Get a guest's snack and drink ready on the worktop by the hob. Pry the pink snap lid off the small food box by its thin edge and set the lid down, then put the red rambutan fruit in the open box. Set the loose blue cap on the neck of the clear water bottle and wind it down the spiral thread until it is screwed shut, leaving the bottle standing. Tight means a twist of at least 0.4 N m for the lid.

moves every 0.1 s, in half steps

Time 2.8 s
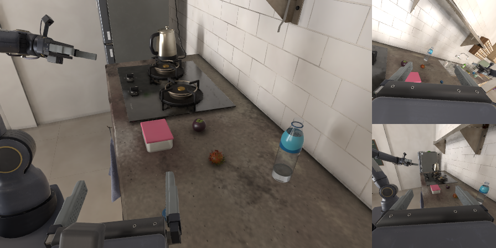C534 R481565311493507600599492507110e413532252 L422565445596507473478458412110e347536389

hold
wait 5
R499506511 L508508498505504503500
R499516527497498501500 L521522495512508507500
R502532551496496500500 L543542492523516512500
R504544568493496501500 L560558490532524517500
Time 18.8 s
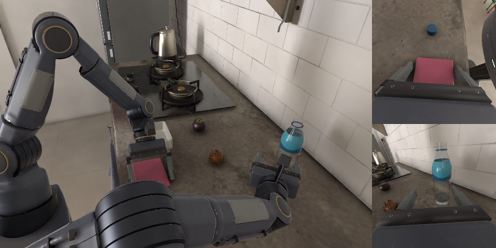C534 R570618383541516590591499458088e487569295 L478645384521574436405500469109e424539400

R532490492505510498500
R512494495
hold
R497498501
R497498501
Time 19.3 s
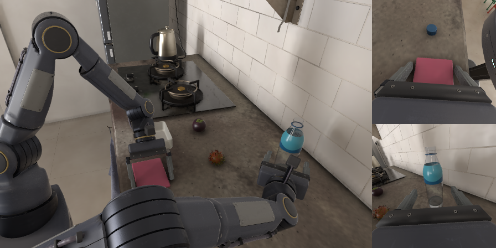C534 R575617382545514588589500454088e488571296 L478645384521574436405500469109e424539400

L493502496
L493488501
L497468505502500501460
L520456518503486499460
L544456533504472500460
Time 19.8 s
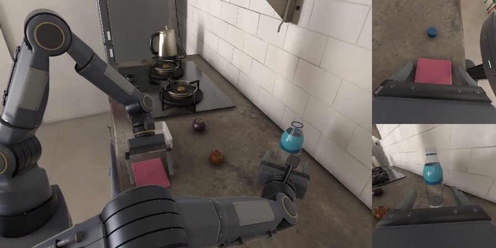C534 R575617383545514588589500454088e488571296 L479640386523575437406500466107e420537400

L569466545506458501460
L585476553504448500467
L593482555503440499500
L594482558501438498500
L594480558498440495500e533510481
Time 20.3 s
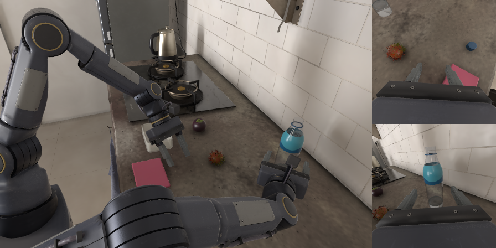C534 R575617383545514588589500454088e488571296 L501634400547577457432501427060e421537397

L590482556495444493500
L580484550496450491500
L566486543496456491500
L544488528497470494500
L527492517497482496500
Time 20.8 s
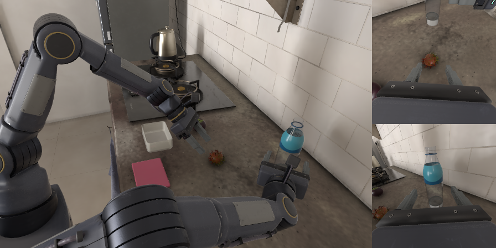C534 R575617383545514588589500454088e488571296 L521630412566572477467500405060e428540394

L511496508499492497500
hold
hold
hold
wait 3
L497500501
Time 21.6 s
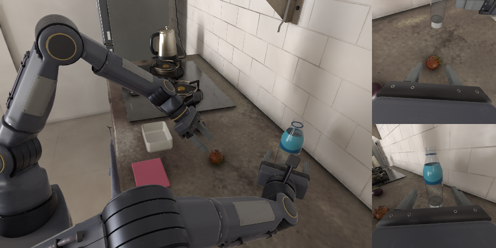C534 R575617383545514588589500454088e488571296 L522630414567571480471500404060e429540394

hold
hold
hold
L501504498
L506510497
L514520496
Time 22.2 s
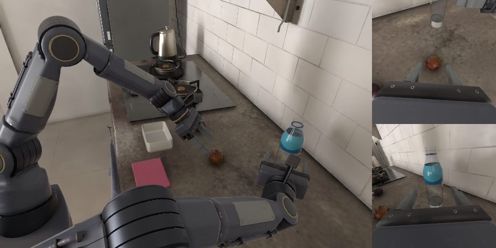C534 R575617383545514588589500454088e488571296 L524632413567571479471500404060e430541394

L519530494
L522536494
L523534492
L520530493
L517528493500500500497
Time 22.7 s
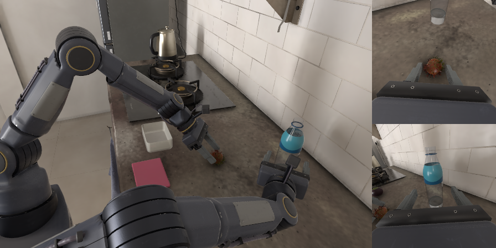C534 R575617383545514588589500454088e488571296 L530641412567571479471500404060e438546395

L515522494
L509516496
L504508497
L499500497501498498497
hold
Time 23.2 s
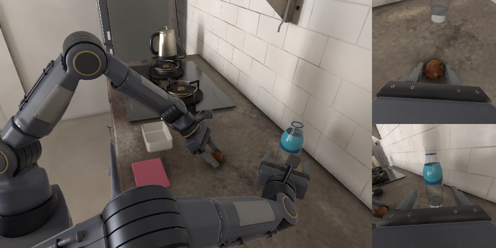C534 R575617383545514588589500454088e488571296 L532644411568571480471500404054e441549396

L498498499500500500497
hold
L497498501500500500497
hold
L498498499500500500497
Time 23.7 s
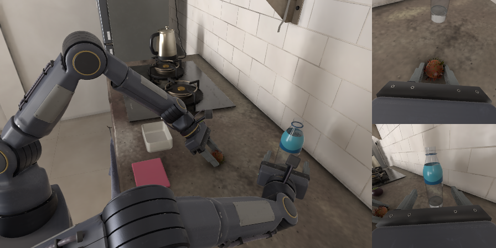C534 R575617383545514588589500454088e488571296 L532644411567571480471500404045e441549396

hold
L498498499500500500497
hold
L498498499500500500497
hold
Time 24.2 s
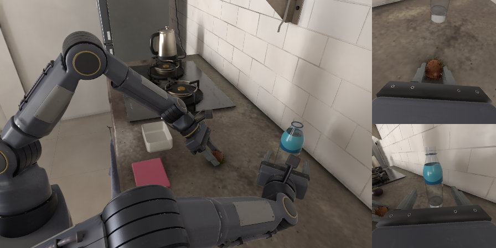C534 R575617383545514588589500454088e488571296 L532644411567571480471500404039e441549395

L498498499500500500497
hold
hold
L498498499501500498497
hold
hold
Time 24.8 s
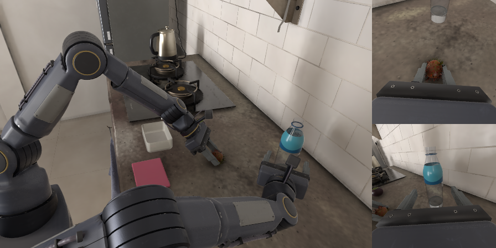C534 R575617383545514588589500454088e488571296 L532644411568571480471500404037e441549396

L497478501e498496487
L492456502
L472446514500496500500
L446450528499490502500
L424458543499486502500
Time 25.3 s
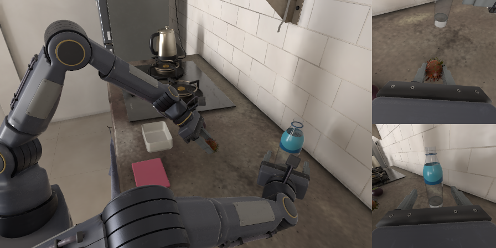C534 R575617383545514588589500454088e488571296 L524633415568571483476500403037e433543394

L411466550500484500500
L405470553500484500500
L404470555500484500500
L404470555500484500500
L408474552500482500500
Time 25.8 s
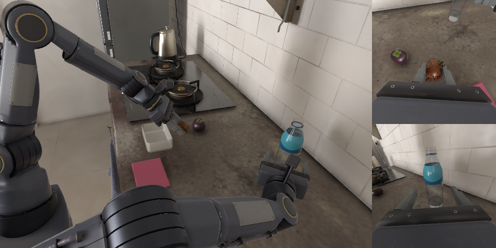C534 R575617383545514588589500454088e488571296 L499625430570571494491500400037e411533399

L408492552500482500500
L411510550500484500500e447492517
L431520540500488500500
L454520525500492500500
L475514512
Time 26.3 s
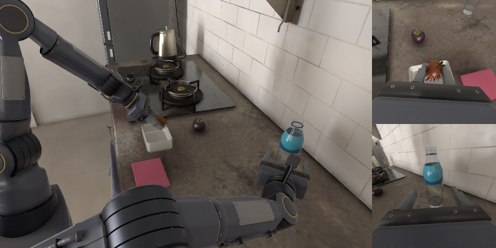C534 R575617383545514588589500454088e488571296 L481628440571571502503500400037e397531403

hold
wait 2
L498498499
hold
L498504499500498500500
L498516499
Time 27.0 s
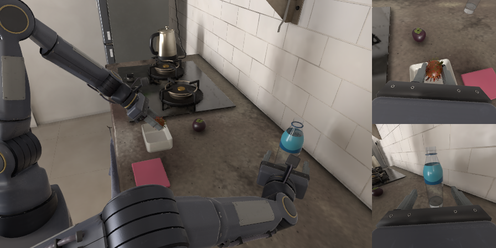C534 R575617383545514588589500454088e488571296 L481629441571571502504500400037e398531403

L499534497
L499550497
L498550499
L498542499
L496528498
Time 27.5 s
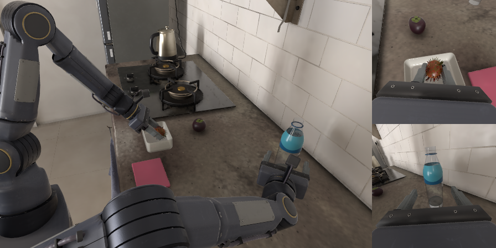C534 R575617383545514588589500454088e488571296 L481641441571571503504500400037e408534407

L496516498
L498506499500500500509
hold
hold
hold
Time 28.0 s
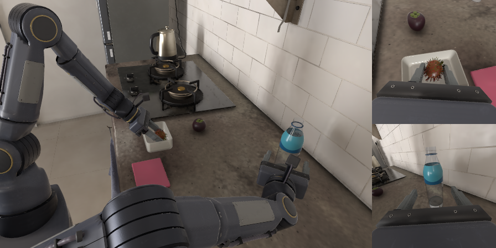C534 R575617383545514588589500454088e488571296 L481643441571571503504500400046e410535407

hold
hold
L498484499
L497466496
L499442490502502501500
L502430480502502505509
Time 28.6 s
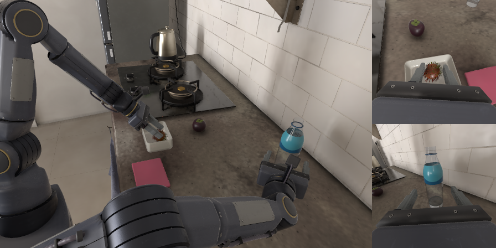C534 R575617383545514588589500454088e488571296 L481634439570571502503500400046e403533406

L505446453502504513500
L508476422505504521500e488484446
L513496400506506526500e523484417
L514504387505508528500e546490391
L512506386504510530500e554498372
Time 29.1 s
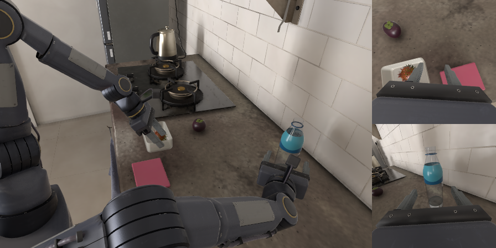C534 R575617383545514588589500454088e488571296 L484631417553585502497504400055e401528388

L510506385506510531500e551510364
L511506388504508530500
L512506386502510530500
L511508388502510530500
L511508388502510530500
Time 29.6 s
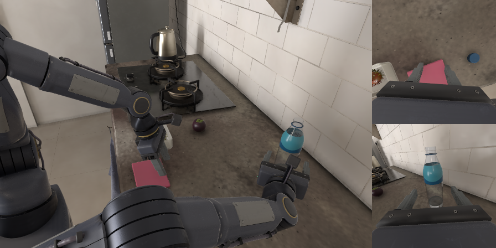C534 R575617382545514588589500454088e488571296 L488633386527596501487505401055e412534355

L508506388500510530500
L510506389500510530500
L509506400499510527500
L507504415499508522500
L503502440499506515500
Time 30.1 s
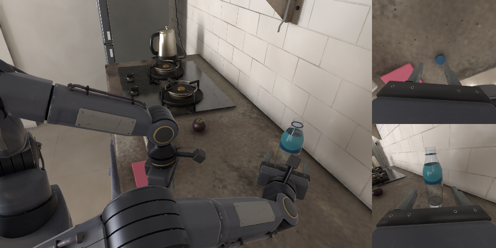C534 R575617382545514588589500454088e488571296 L491634360503600501478501403055e419544339

L501500464500504509500
L500500484
hold
hold
hold
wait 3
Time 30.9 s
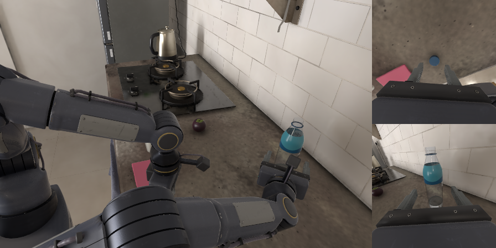C534 R575617382545514588589500454088e488571296 L491634357500600501476501403055e420546337

L498498504
hold
L498498504
hold
hold
R501500507 L498502499
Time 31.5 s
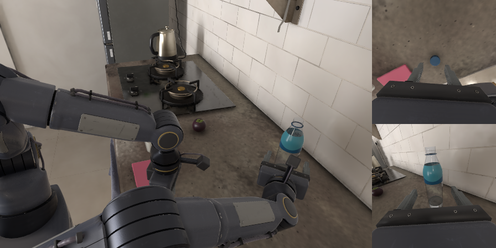C534 R575617382545514588589500454088e488571296 L491634357500600500476501403055e421546337

R507500517 L498510499
R515502531 L497520501
R518504542 L497526501
R522506548 L498528499
R523506549 L496528498
